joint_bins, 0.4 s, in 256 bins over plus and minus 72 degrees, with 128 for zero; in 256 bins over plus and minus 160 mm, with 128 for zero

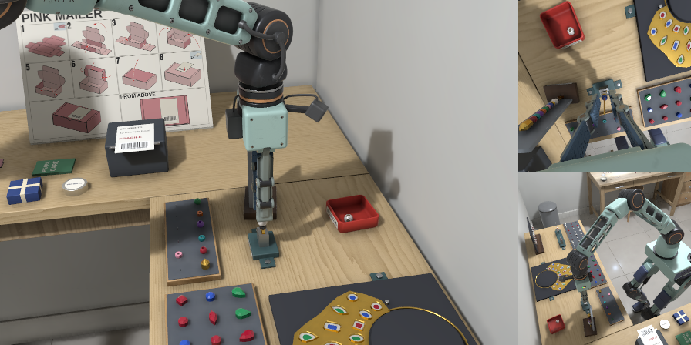R joints 15 42 34 81 -24 65 29, 597 58 92, -1 0 -100, -12 -99 1, 22. Torso joints 322. Base. Camera 404 -637 594, 22 82 -52, 96 -27 -2

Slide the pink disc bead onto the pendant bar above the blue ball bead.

128 123 129 122 131 138 125 41 128 128 128 128
